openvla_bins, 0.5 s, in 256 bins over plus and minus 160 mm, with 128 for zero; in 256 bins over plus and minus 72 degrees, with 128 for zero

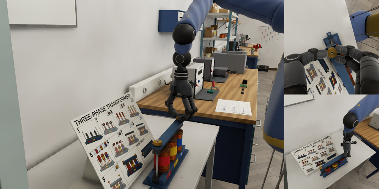R 164 104 1121, 0 97 25, 63 20 -75, 19, tips 0 -22 158, 15 19 160, -15 20 160. Base. Camera 551, 1 -97 -26

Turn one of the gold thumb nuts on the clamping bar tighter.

128 128 128 128 165 138 7 128 128 128 128 128 128 128 128 128 128 128 128
